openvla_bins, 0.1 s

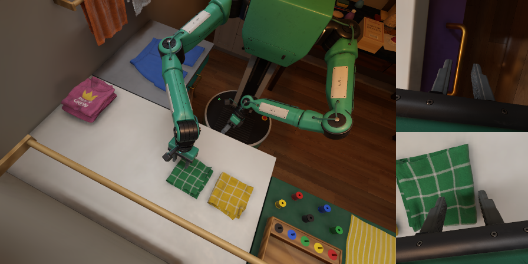R -72 127 855, -16 63 76, -87 -46 20, 50. L 136 -2 1095, -57 68 46, 29 -35 89, 30. Base. Camera 1664, 9 -49 -87

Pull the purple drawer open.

128 128 128 128 128 128 115 125 132 130 128 128 128 71 128 128 128
